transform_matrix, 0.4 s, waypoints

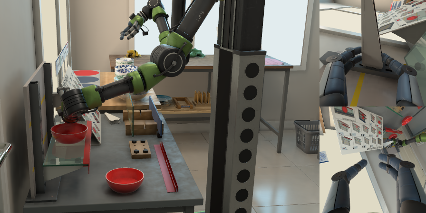R 274 -431 365, 64 55 -53, -46 83 31, 25, tips 0 -22 145, 12 21 146, -12 20 146. L 617 21 183, 11 -99 10, -7 -11 -99, 40, tips 0 26 144, 12 -30 147, -12 -32 146. Base. Camera 730 1550 591, -30 -91 -28, -95 30 2
right matrix: -0.614 -0.462 0.640 0.274 -0.051 0.832 0.552 -0.431 -0.787 0.307 -0.535 0.365; gripper: 0.025; thumb: 0.000 -0.022 0.145; index: 0.012 0.021 0.146; middle: -0.012 0.020 0.146
left matrix: -0.992 -0.068 0.111 0.617 -0.103 -0.107 -0.989 0.021 0.079 -0.992 0.099 0.183; gripper: 0.040; thumb: 0.000 0.026 0.144; index: 0.012 -0.030 0.147; middle: -0.012 -0.032 0.146
base: 0.000 0.000 0.000

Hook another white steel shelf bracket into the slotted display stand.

right matrix: -0.614 -0.462 0.640 0.275 -0.051 0.832 0.552 -0.431 -0.787 0.307 -0.535 0.365
left matrix: -0.991 -0.072 0.113 0.618 -0.105 -0.105 -0.989 0.021 0.083 -0.992 0.096 0.182; gripper: 0.057; thumb: 0.000 0.037 0.145; index: 0.012 -0.037 0.147; middle: -0.012 -0.039 0.146
